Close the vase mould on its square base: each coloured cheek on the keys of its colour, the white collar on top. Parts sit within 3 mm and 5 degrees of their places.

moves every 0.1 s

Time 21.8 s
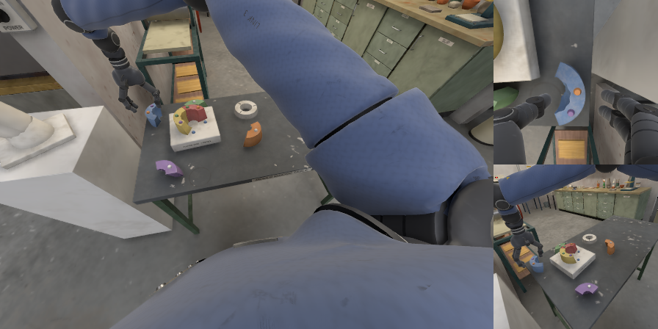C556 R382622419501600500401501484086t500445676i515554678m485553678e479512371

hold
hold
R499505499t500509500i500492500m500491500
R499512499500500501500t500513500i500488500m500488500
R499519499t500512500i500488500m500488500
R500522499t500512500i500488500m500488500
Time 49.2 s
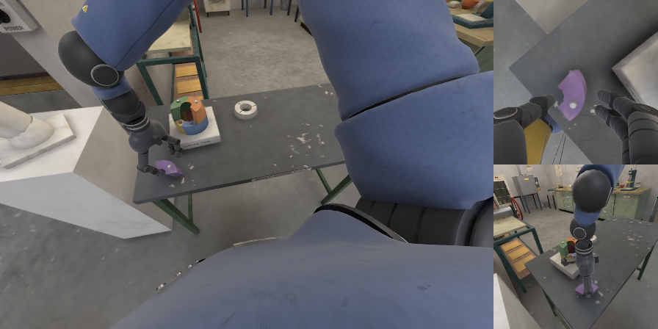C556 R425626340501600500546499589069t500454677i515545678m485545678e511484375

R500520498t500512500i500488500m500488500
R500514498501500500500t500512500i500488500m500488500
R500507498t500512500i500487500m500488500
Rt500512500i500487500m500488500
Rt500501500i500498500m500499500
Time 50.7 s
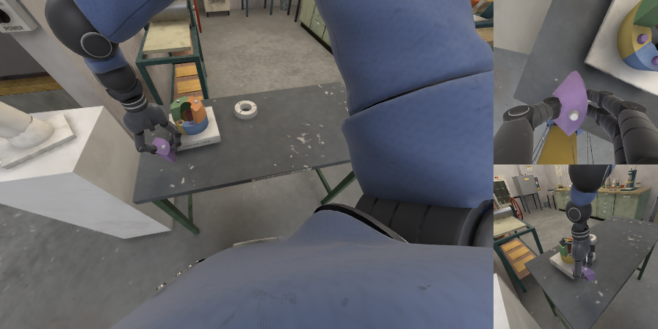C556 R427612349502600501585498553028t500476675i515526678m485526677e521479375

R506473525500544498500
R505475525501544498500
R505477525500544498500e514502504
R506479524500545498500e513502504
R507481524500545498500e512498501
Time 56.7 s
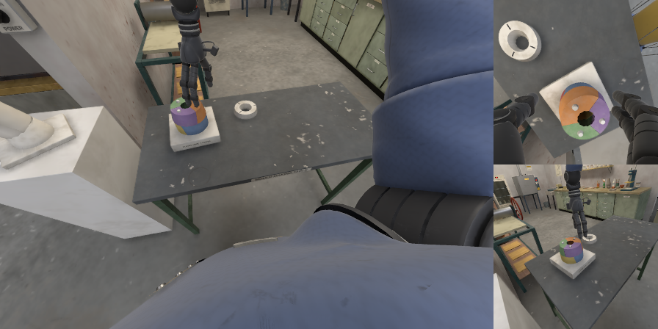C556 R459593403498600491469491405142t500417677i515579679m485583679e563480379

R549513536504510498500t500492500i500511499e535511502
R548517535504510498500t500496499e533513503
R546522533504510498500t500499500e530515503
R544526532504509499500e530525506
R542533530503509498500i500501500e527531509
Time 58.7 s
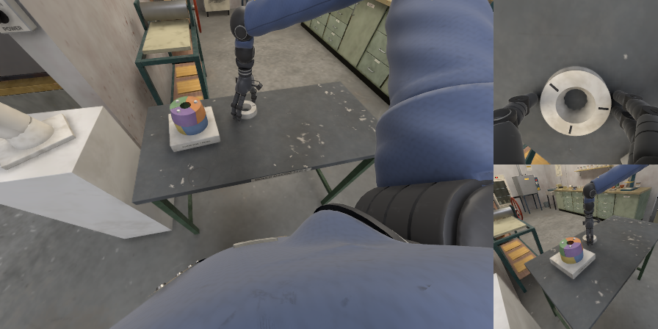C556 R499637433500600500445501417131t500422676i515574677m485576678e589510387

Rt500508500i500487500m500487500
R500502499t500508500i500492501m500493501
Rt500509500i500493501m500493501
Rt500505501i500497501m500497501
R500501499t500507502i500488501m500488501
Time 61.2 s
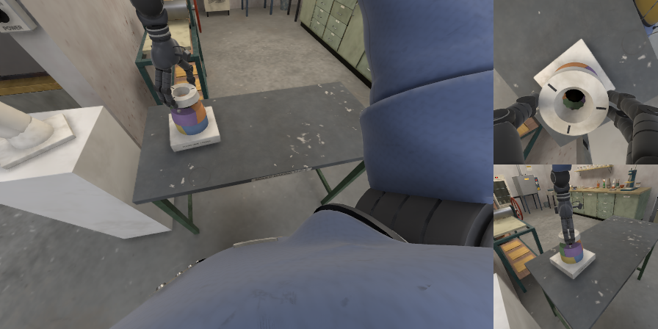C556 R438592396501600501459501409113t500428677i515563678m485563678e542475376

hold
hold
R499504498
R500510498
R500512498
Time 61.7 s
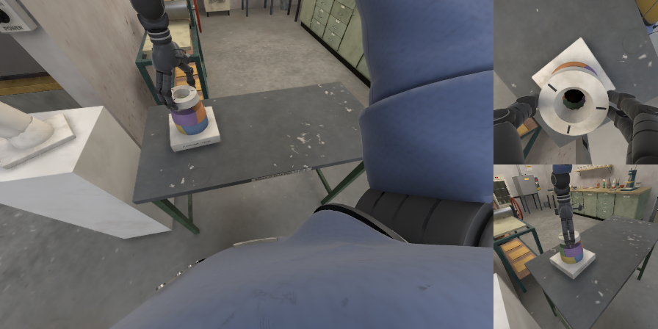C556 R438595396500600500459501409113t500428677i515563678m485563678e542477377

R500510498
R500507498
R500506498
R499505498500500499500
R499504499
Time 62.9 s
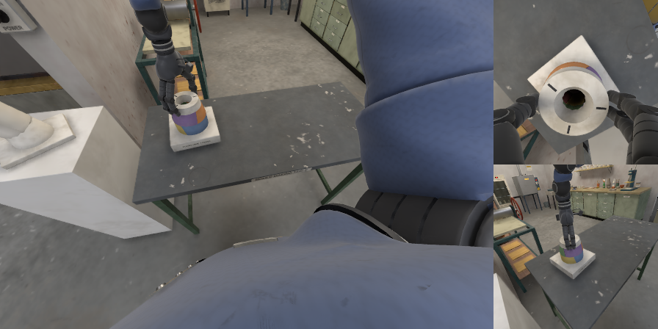C556 R438601396501600500459501409114t500427676i515563678m485564678e540480379

R500499498t500498500i500502500m500502500
R500498498t500497500i500503500m500503500
R500495499t500496500i500504500m500504500
R499487499t500491500i500513500m500512500
R499477499t500485499i500519500m500515500e502488494
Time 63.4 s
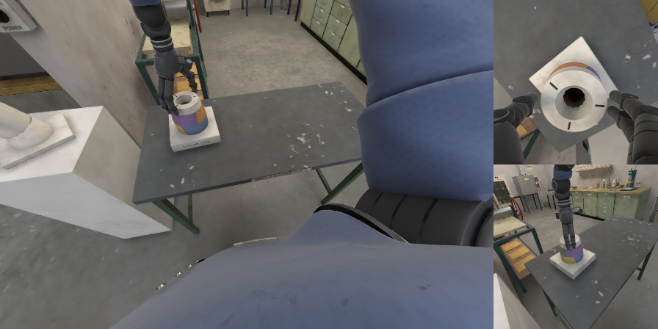C556 R438597396501600500459501409132t500419676i515573678m485573678e541479378

R499462498t500489501i500516501m500521500e503480489
R500452498i500510501e504476486
R499456499t500497501i500507500e503480487
R499468499t500498500e500487490
R499484499
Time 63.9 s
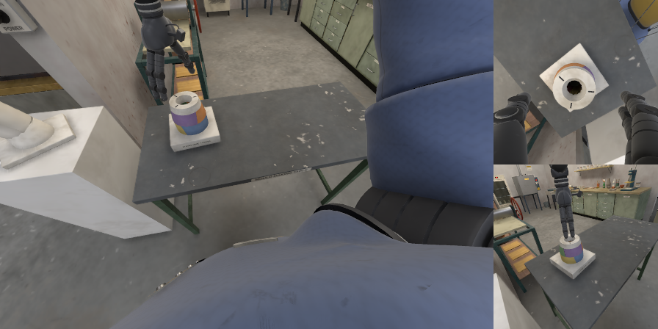C556 R438578396501600501459501409153t500408677i515590678m485591678e543468372

hold
hold
hold
hold
hold
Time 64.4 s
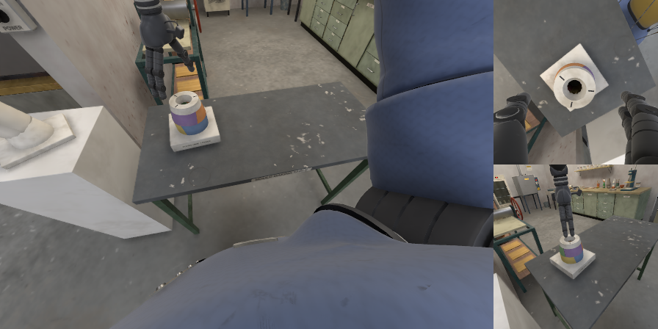C556 R438578396501600500459501409153t500408677i515590678m485591678e543468371

hold
hold
hold
hold
hold
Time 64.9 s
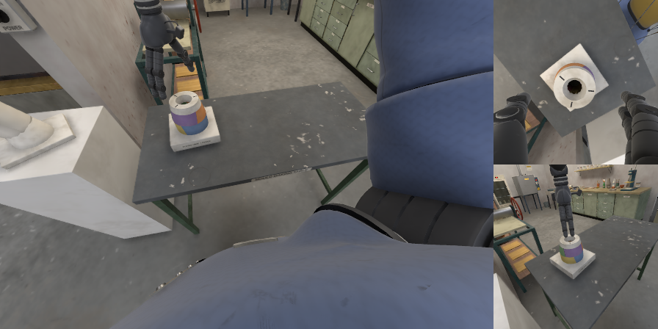C556 R438578396501600500459501409153t500408677i515590678m485591678e543468371

done
